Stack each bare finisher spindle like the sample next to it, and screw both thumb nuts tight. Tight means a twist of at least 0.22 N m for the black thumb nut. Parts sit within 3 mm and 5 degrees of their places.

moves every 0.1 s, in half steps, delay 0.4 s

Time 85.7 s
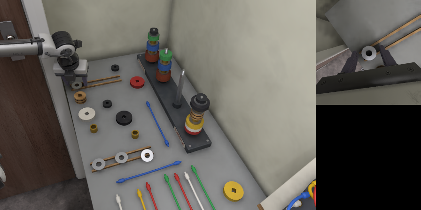C548 R437690440499597526600500503057e367612371

hold
hold
hold
hold
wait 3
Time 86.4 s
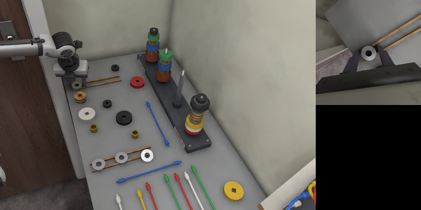C548 R437690439499597526600500503043e367613372

hold
R504472500500502500500
R515444500500506500500
R539430500500512500500
R567432501500516500500
R587438501500518500500e551470538
R596446500500520500500e556468537
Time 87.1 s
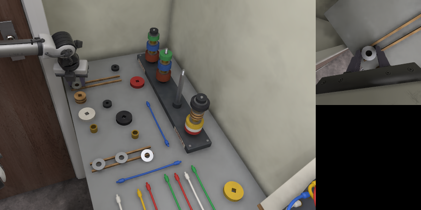C548 R438688439500597526600500502039e367612371

R600450500500520500500
R601452498500520500500
R600450500500518500500
R600450500500518500500
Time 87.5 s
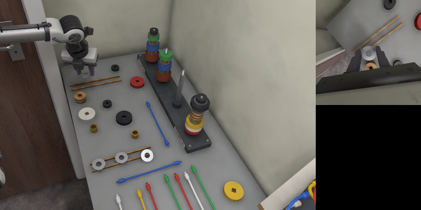C548 R450674440502597526600500492039e373606376

R600452500501520498500e575476528
R600452500501520498500
R598452499500520500500
R598454501500518500500
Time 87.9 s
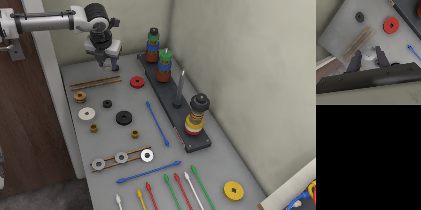C548 R471663439505597525598500478039e387601384

R592458503500518500500
R583464505501516498500e574486510
R570472509501512498500
R558482512503510499500
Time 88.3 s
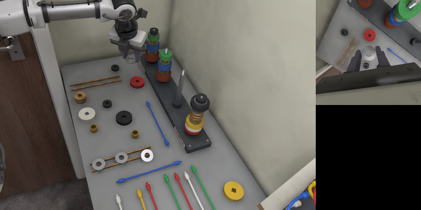C548 R492653439509597524593500464039e404597389

R542492514502508501500
R529498513500506500500
R514498508
R506498502
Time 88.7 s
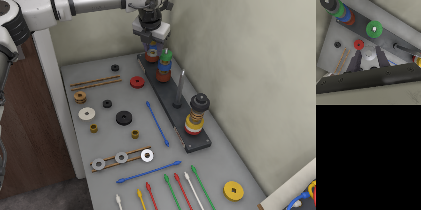C548 R510645440512597522589500454039e420595392

hold
R500500500
R501500503
R506502511
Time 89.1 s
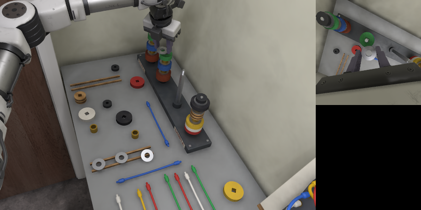C548 R517644443513597522586500450039e428596392

R511502520
R515504526
R513506525
R511506520
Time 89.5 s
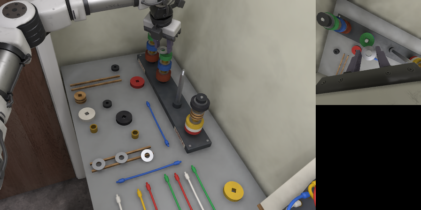C548 R517644443513597522586500450039e428596392

R509506515
R505506509
R501510503e500500500
R499518502e496504500
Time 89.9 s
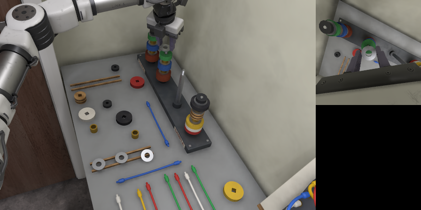C548 R520645448513597522586500450039e433597392

R500526500e497508501
R500526500
R500518500
R498510499
